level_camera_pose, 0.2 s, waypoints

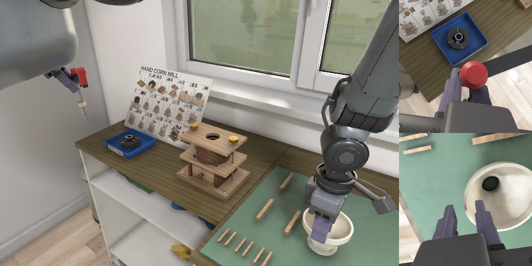R 244 478 424, 0 100 0, 62 0 79, 28. L -438 323 929, 57 82 7, 12 0 -99, 15. Base. Camera 1366, -1 49 87, 100 3 0
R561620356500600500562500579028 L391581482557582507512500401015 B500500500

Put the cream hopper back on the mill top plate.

R561623356500600500562500578028 L391580482557582507512500401000
